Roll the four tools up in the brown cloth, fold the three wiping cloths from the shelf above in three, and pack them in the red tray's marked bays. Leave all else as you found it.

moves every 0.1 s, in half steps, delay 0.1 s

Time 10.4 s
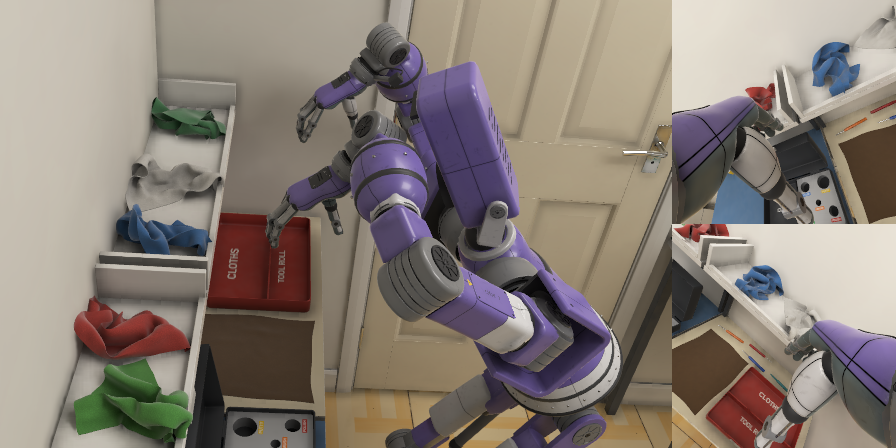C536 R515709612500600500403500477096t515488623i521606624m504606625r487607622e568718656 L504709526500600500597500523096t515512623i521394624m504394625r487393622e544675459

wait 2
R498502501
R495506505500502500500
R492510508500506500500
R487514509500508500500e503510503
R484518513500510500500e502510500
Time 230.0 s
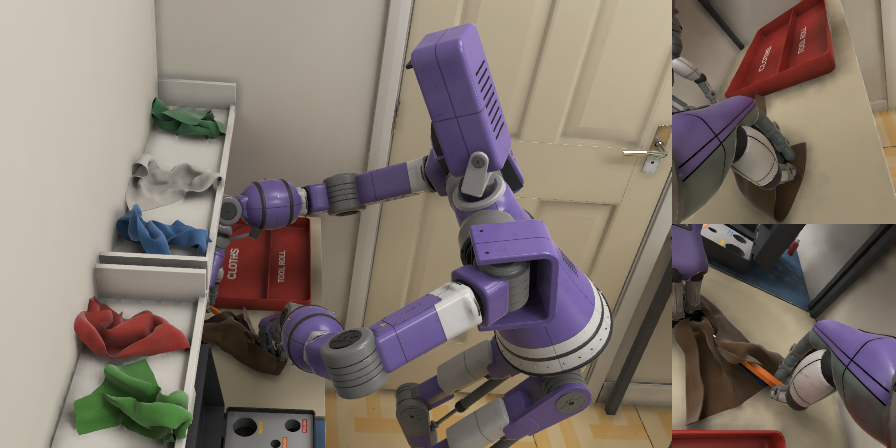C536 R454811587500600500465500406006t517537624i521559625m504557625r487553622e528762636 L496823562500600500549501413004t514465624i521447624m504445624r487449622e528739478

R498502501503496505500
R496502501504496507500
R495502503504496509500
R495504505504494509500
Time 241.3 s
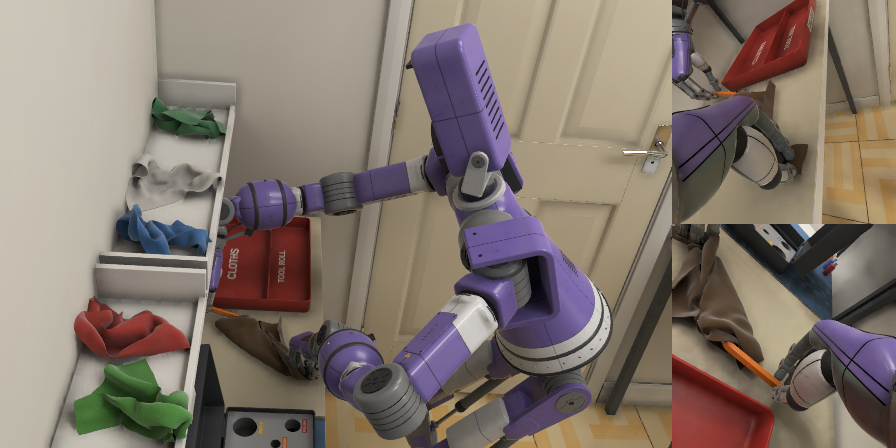C536 R452816590487599502495502400000t514544622i521554623m504553625r487552622e526760633 L514822550500600500554500416005t514465624i521446625m504443625r487449622e542743463

R504512493498508491500t503511496i499494498
R506514493498508491500t502492503i500506502m500502501r500499500
R503510495498506493500t502496503i500501502m500498501
R501506496t501497503
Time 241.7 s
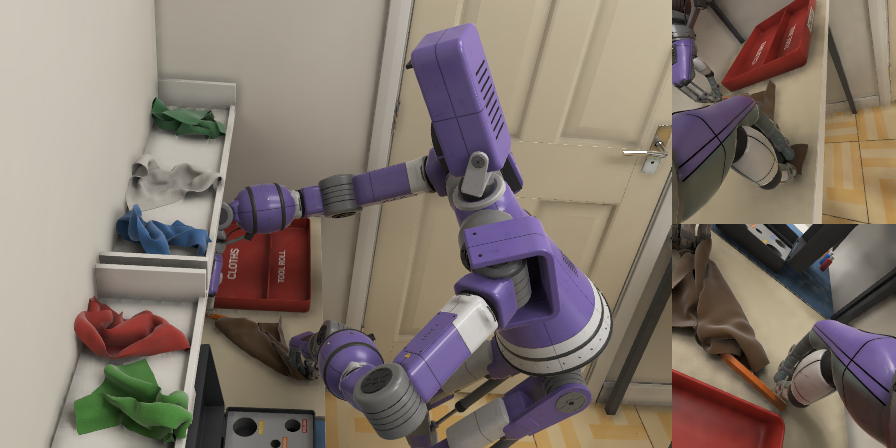C536 R454818589494600501490501401000t515543622i521556624m504553625r487551622e525760631 L514822550500600500554500416005t515465624i521446625m504443625r487449622e542743463

Rt500501501i500497500
Rt500502500i500495500
Rt500506498i500497499m500498499
Rt501513495i499493497m500496498 L500500500500500500500
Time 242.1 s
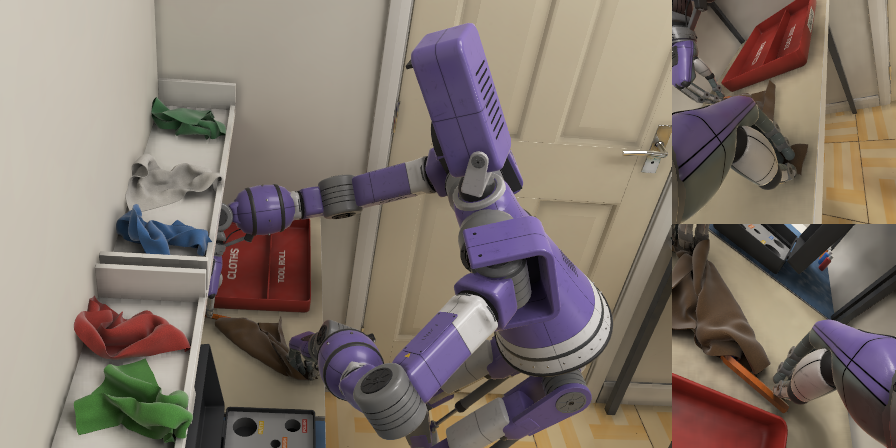C536 R454818589495600501489500401000t515542625i521554626m504551625r487551622e525760630 L514822550500600500554500416005t515465624i521446625m504443625r487449622e542743463

Rt502521491i499489495m500494497
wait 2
Rt503516493
Rt502508497i500494498m501497499
Rt501505497i500496498m501499499r500501500
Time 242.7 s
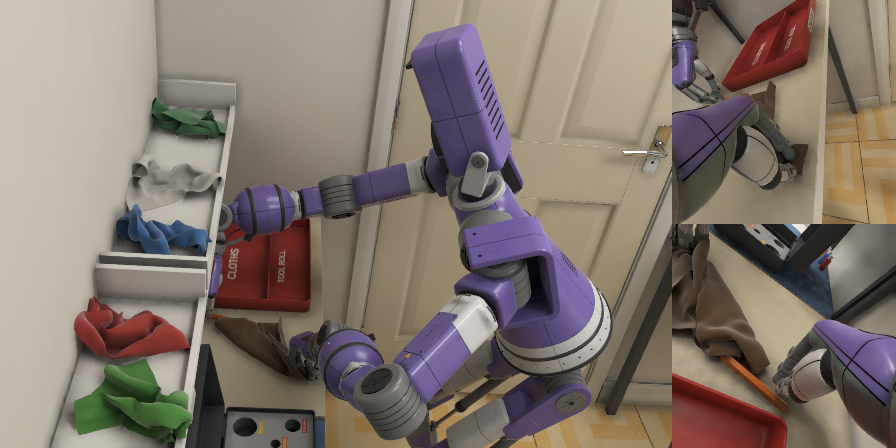C536 R454818589495600501489500401000t514546623i521553625m503550625r487551622e525760630 L514822550500600500554500416006t515465624i521445625m504444625r487449622e543743463

Rt500496499i500503499m500505500r500506500
Rt500487500i501510500m500507499r500511500
Rt500484501i501512501m500512501r500508500
Ri500509501m500511501r500509500
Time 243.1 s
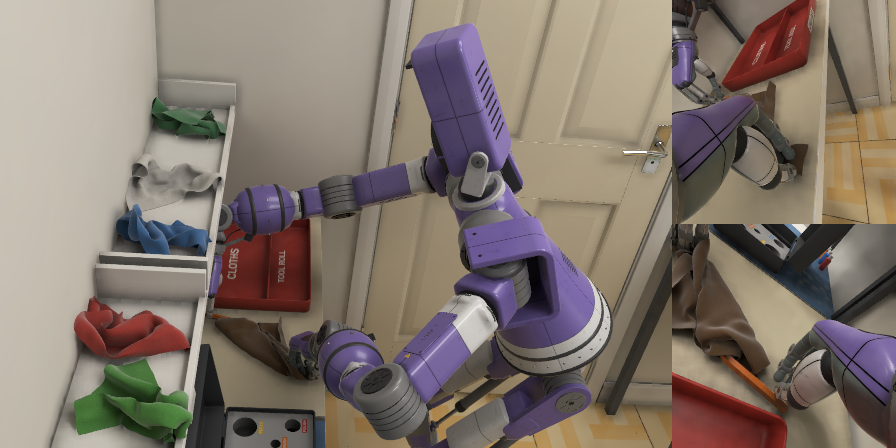C536 R454818589495600501489500401004t515538623i522559625m504555624r487558622e525760630 L514822550500600500554500416006t515465624i521445625m504443625r487449622e543743463

hold
hold
Ri499500500
hold
Rt500501501i499499500
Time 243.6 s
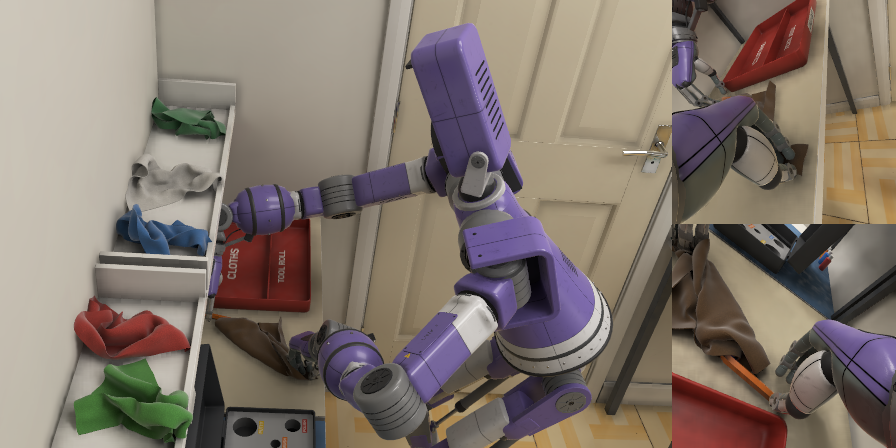C536 R454818589495600501489500401022t515528624i521565626m504564625r487565622e525760630 L514822550500600500554500416006t515465624i521445625m504443625r487449622e542743463

Ri500499500
hold
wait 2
R500496498500502498500
R503492497499504496500
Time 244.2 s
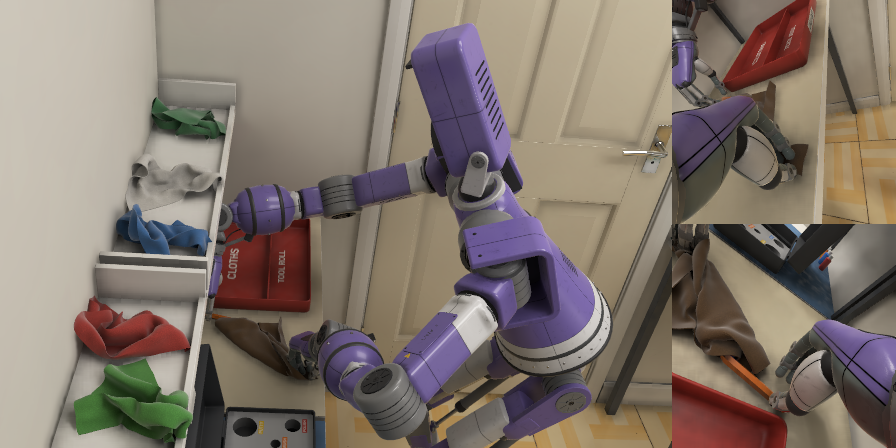C536 R454818589495600501489500401020t515529625i521564626m504564625r487565622e525760630 L514822550500600500554500416006t515465624i521445625m504443625r487449622e543743463

R504486493499504496500
R506484493498506493500
R506482491498508493500
R511482490499512496500
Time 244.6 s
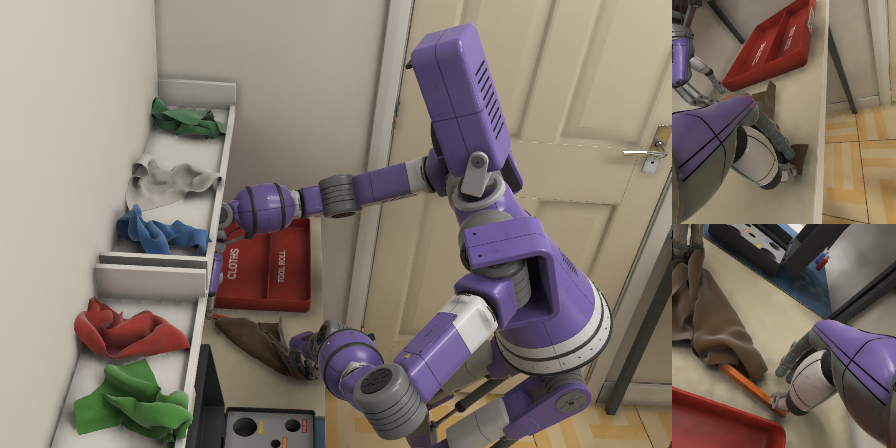C536 R454816588498600501486500401020t515529625i521564626m504564625r487565622e525760631 L514822550500600500554500416006t515465624i521445625m504443625r487449622e543743463

R513486489500514498500
R515488491500514498500
R515490491500514500500
R515490491500514500500
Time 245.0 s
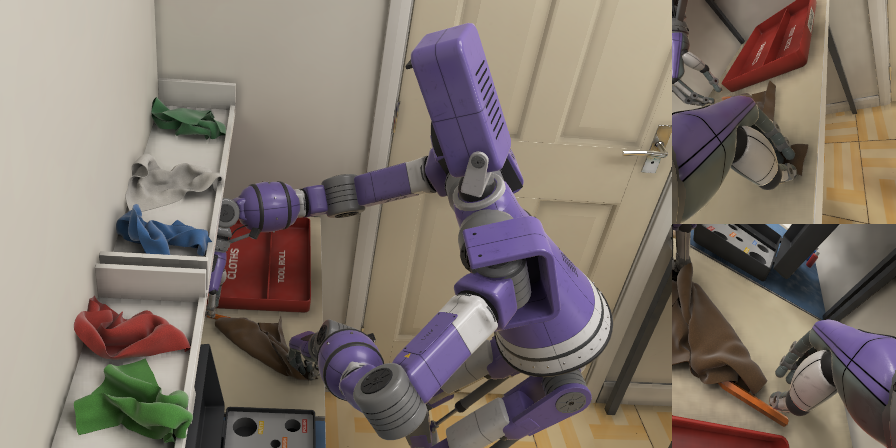C536 R457813586500600500477500403020t515529625i521564626m504564625r487565622e528762634 L514822550500600500554500416006t515465624i521445625m504443625r487449622e543743463

R515492491500516500500
R513490491498514500500
R512492493498512500500
R510492492500510500500
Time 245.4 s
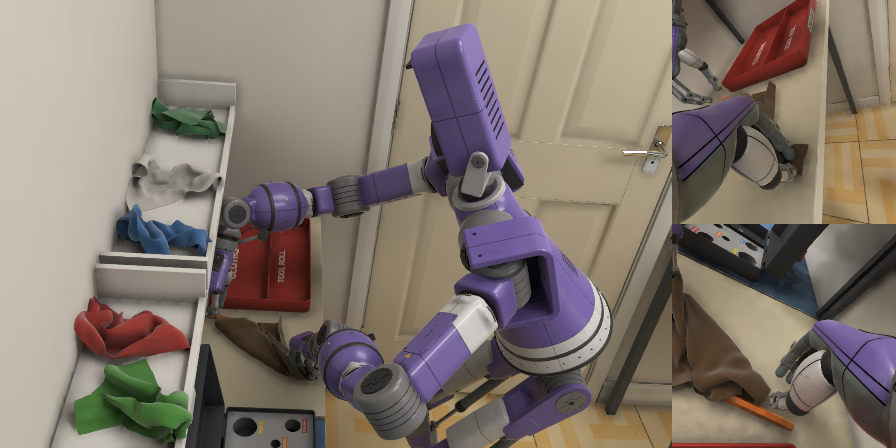C536 R460811584500600500467500406020t515529625i521564626m504564625r487565622e531765638 L514822550500600500554500416006t515465624i521445625m504443625r487449622e543743463

R507494496500508500500
R507496498500506500500
hold
R500500498
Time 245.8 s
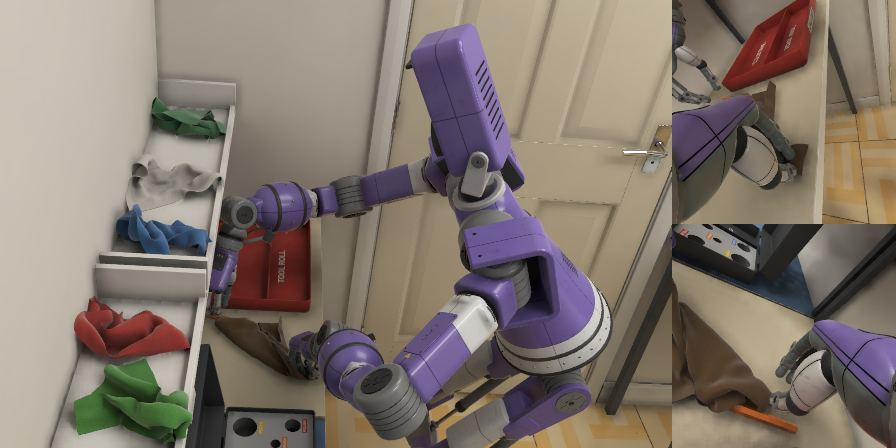C536 R462809583500600500461500408020t515529625i521564626m504564625r487565622e533767640 L514822550500600500554500416006t515465624i521445625m504443625r487449622e543743463

hold
hold
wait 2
R514502503500502500500t500497500i500502500m500503500r500502500
R526504505500506500500t500494500i500506500m500506500r500505500
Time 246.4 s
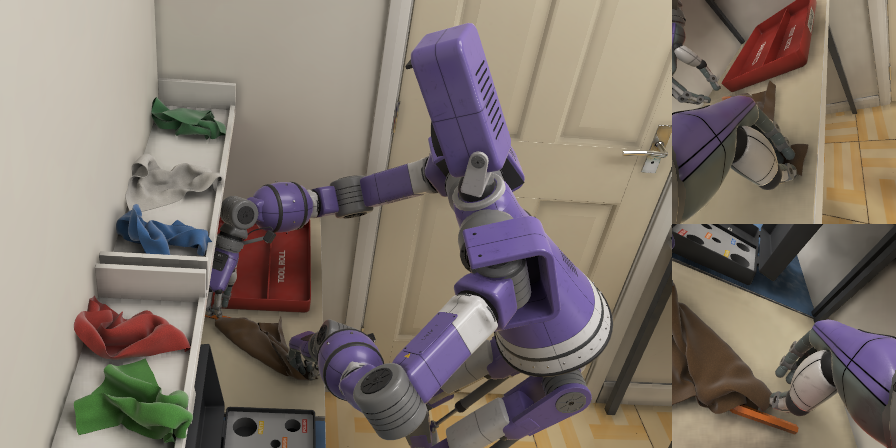C536 R462809583500600500461500408020t515529625i521564626m504564625r487565622e533767640 L514822550500600500554500416006t515465624i521445625m504443625r487449622e543743463

R533506508500508500500i500505500r500505500
R533506508500506500500
R533506508500506500500
R530504505500506500500
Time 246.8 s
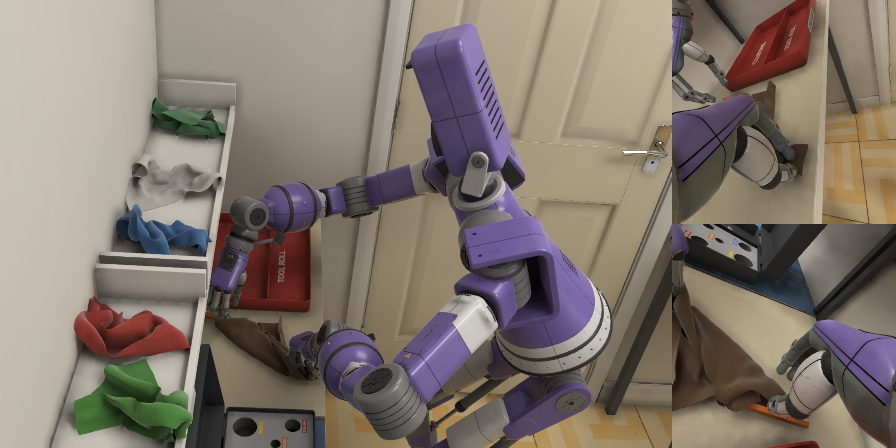C536 R467810584500600500457500409031t515524625i521569626m504570625r487570622e538770645 L514822550500600500554500416006t515465624i521445625m504443625r487449622e543743463

R520504503
R508502502
R502500500500500498500
R500500500
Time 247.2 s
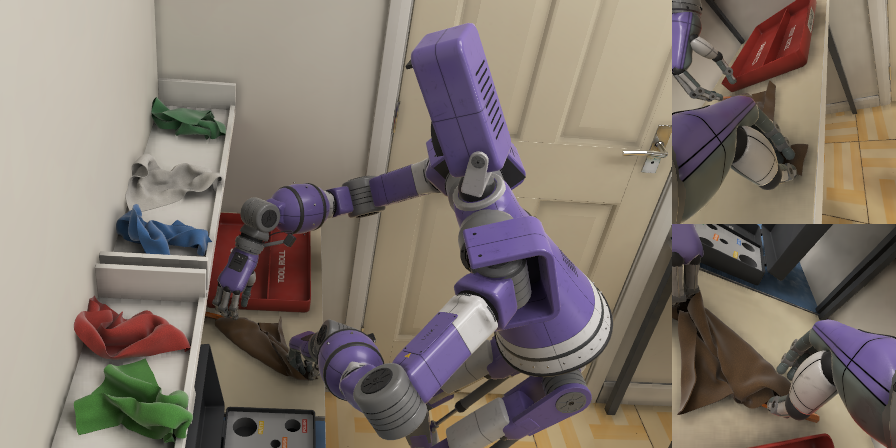C536 R472811585500600500455500411031t515524625i521570626m504570625r487570622e541771648 L514822550500600500554500416006t515465624i521445625m504443625r487449622e543743463

hold
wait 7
R500502498
R503504497500498500500
R505508495500494500500
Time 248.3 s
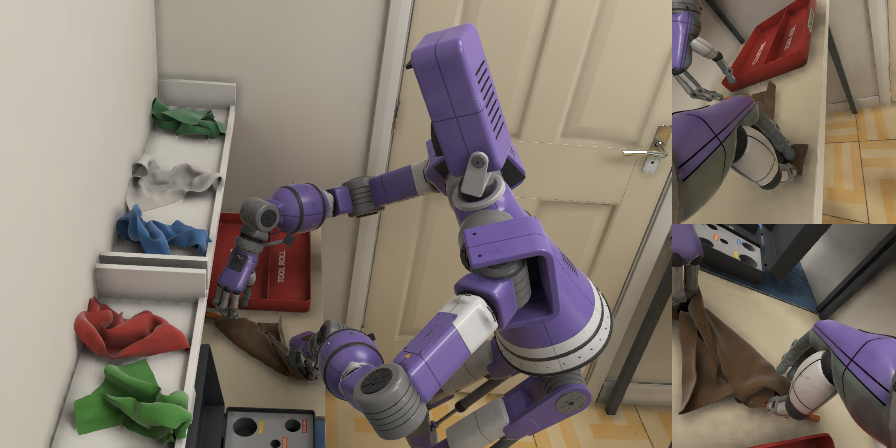C536 R472811585500600500455500411031t515524625i521570626m504570625r487570622e541771648 L514822550500600500554500416006t515465624i521445625m504443625r487449622e543743463

R506508493500492500500
R506510491500492500500
R506512491500492500500
R506516491500492500500
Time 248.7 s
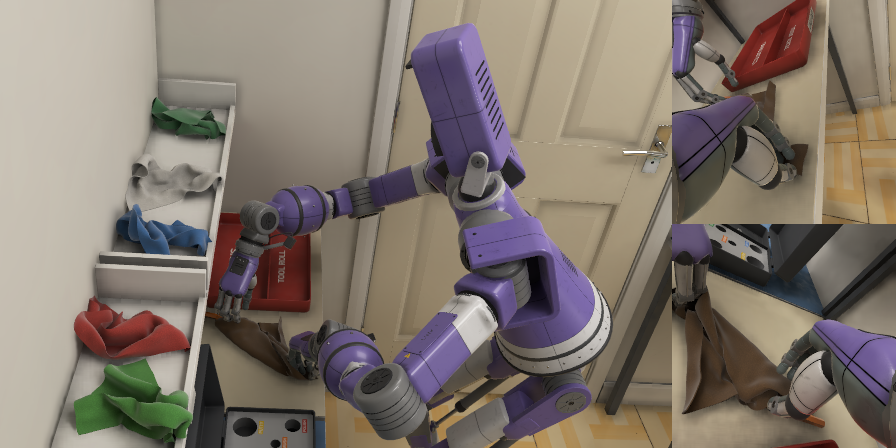C536 R473813583500600500459500409031t515524625i521570626m504570625r487570622e541772647 L514822550500600500554500416006t515465624i521445625m504443625r487449622e543743463

R506518493500494500500
R505520495500496500500
R503518497
R503514497500498500500
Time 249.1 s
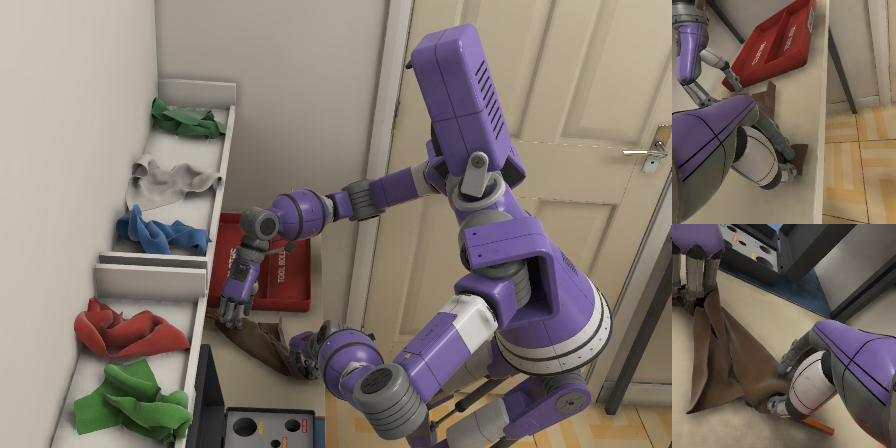C536 R474816582500600500463500407031t515524625i521570626m504570625r487570622e541773646 L514822550500600500554500416006t515465624i521445625m504443625r487449622e543743463

R502510499
R500506498
hold
R500500500
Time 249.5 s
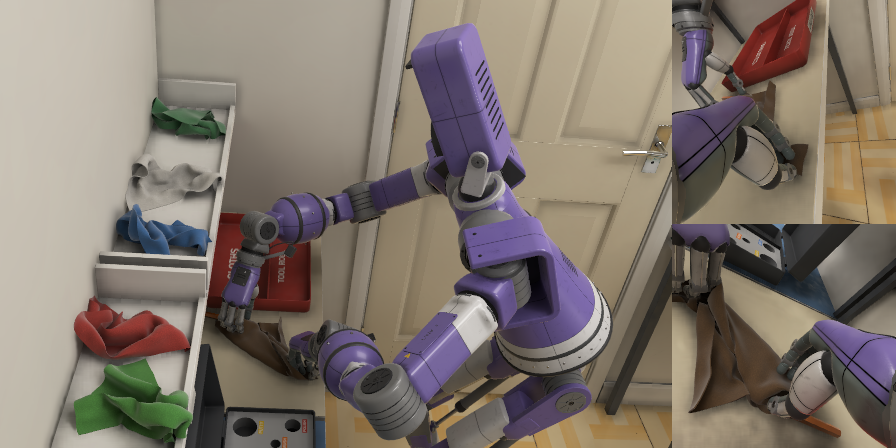C536 R474818581500600500464500407031t515524625i521570626m504570625r487570622e541773645 L514822550500600500554500416006t515465624i521445625m504443625r487449622e543743463

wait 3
Rt500507500i500494500m500495500r500494500
hold
Rt500507500i500494500m500495500r500494500
Rt500506500i500494500m500495500r500494500
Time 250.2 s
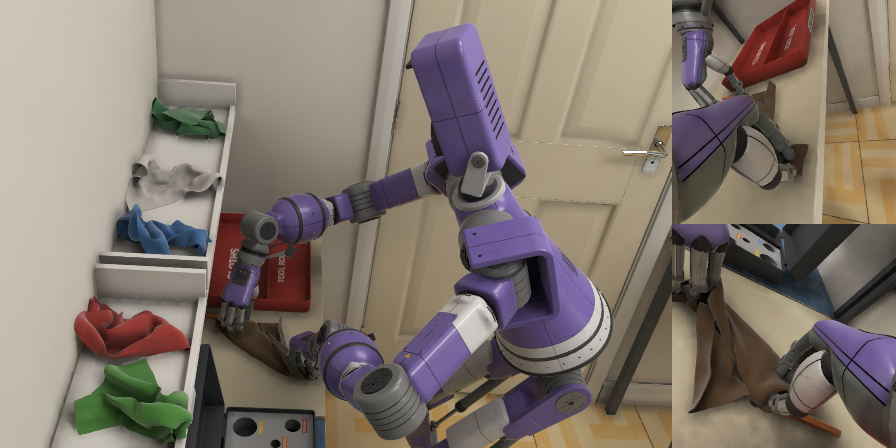C536 R474818581500600500464500407023t515528625i521565626m504567625r487566622e541773645 L514822550500600500554500416006t515465624i521445625m504443625r487449622e543743463

Rt500506500i500494500m500495500r500494500
Rt500506500i500494500m500495500r500494500
Rt500506500i500493500m500495500r500494500
Rt500506500i500494500m500495500r500494500
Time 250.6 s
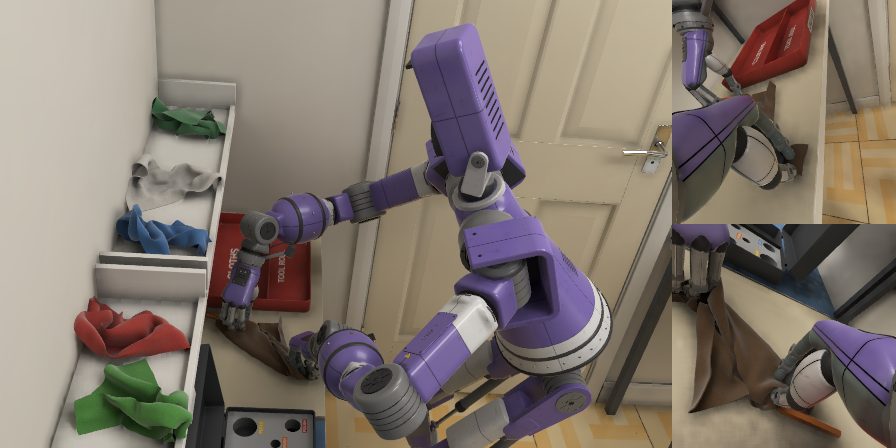C536 R474818581500600500464500407010t515535625i521559626m504561625r487559622e541773645 L514822550500600500554500416006t515465624i521445625m504443625r487449622e543743463

Rt500506500i500493500m500495500r500494500
Rt500507500i500493499m500494500r500494499
Rt500507499i500493498m500494500r500494499
Rt500508499m500494500r500495500
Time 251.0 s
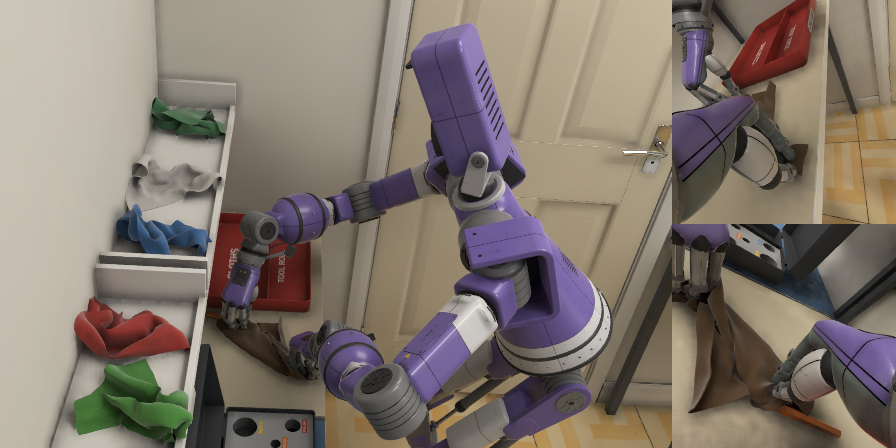C536 R474818581500600500464500407000t515540626i522553627m504555626r487552622e541773645 L514822550500600500554500416006t515465624i521445625m504443625r487449622e543743463

Rt500504498i499496499m500493499
Rt501512497i499495498m501497498
Rt502519494i499491497m501496497
Rt503526491i498488495m501495496
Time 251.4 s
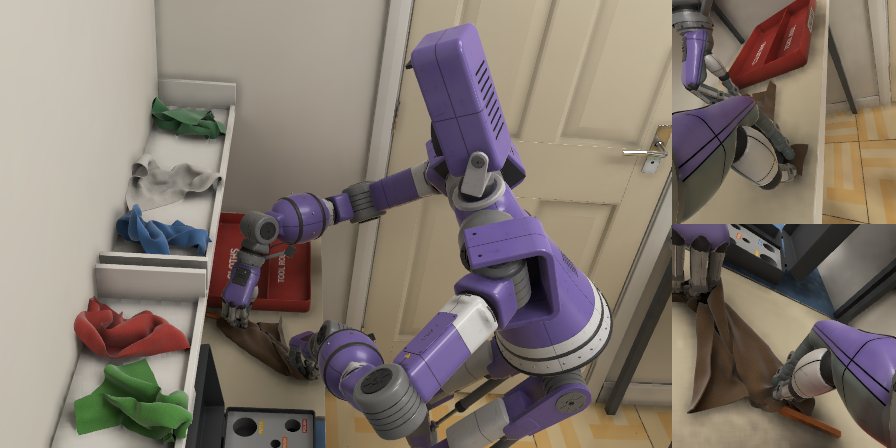C536 R474818581500600500464500407000t514538626i521550626m503551626r487547622e541773645 L514822550500600500554500416006t515465624i521445625m504443625r487449622e543743463

Rt503527491i498487495
hold
hold
hold
